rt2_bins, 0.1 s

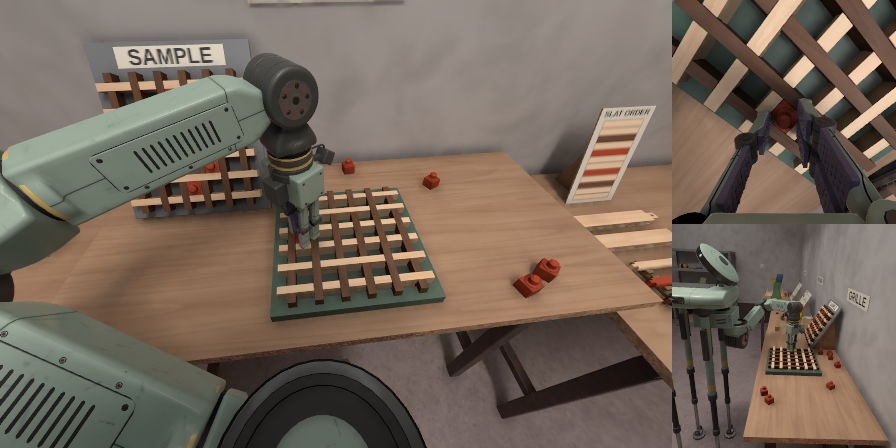R 561 15 57, 0 0 -100, -74 -67 0, 27. Base. Head -7 47. Camera 235 -10 415, 68 -8 -73, -12 -99 0

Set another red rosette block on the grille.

0 130 128 136 129 129 125 197 128 128 128 128 128
